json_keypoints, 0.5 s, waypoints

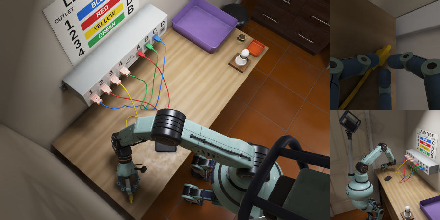R 399 237 817, -39 74 -54, 63 65 43, 13, tips 0 -18 144, 11 6 143, -12 6 143. Base. Camera 267 280 1978, 9 -38 -92, -94 -33 4
{"arm": {"points": [446.0, 148.1, 882.2, 388.4, 226.4, 809.9, 409.5, 247.9, 824.0], "thumb": [0.0, -17.5, 143.8], "index": [11.4, 6.3, 142.8], "middle": [-11.7, 6.4, 142.6]}, "base": [0.0, 0.0, 0.000]}

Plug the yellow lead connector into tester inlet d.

{"arm": {"points": [437.2, 165.3, 864.5, 374.5, 238.9, 789.1, 406.5, 271.2, 810.8], "thumb": [0.0, -23.1, 146.9], "index": [20.4, 11.1, 146.9], "middle": [-20.4, 11.2, 146.7]}}
